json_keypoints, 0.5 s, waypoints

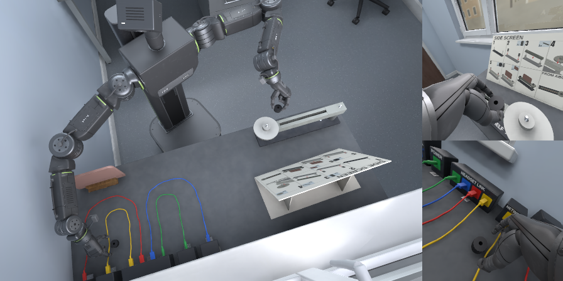R 485 -642 35, 5 20 -98, 97 -25 0, 38, tips 13 5 105, 13 74 106, 6 37 62, -8 34 56, -18 33 50. L 519 247 206, 30 -42 -86, -81 -58 0, 16, tips 13 -19 104, 12 -56 105, 6 -38 53, -8 -36 47, -18 -35 43. Base. Camera 784 -251 1135, -33 19 -92, 62 78 -6
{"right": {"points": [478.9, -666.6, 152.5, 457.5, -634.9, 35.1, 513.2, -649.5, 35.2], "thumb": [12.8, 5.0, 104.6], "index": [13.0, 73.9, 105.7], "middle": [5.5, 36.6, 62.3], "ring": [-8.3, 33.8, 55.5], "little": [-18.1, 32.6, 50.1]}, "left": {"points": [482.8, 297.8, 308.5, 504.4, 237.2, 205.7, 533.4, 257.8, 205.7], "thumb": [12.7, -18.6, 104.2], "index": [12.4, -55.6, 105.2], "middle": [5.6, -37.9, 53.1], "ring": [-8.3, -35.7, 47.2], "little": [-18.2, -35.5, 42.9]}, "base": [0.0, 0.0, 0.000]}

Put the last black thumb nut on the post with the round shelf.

{"right": {"points": [481.4, -651.9, 131.5, 464.1, -621.2, 14.2, 511.5, -633.6, 14.2], "thumb": [12.7, 10.0, 104.6], "index": [13.1, 67.5, 105.7], "middle": [5.5, 36.7, 61.7], "ring": [-8.3, 33.8, 55.6], "little": [-17.9, 32.6, 50.2]}, "left": {"points": [482.3, 298.7, 308.4, 510.1, 242.4, 205.7, 526.9, 254.4, 205.7], "thumb": [14.4, -36.6, 99.2], "index": [15.2, -37.5, 99.3], "middle": [5.5, -37.4, 53.3], "ring": [-8.5, -35.0, 46.8], "little": [-17.8, -35.0, 42.9]}, "base": [0.1, -0.2, 0.000]}
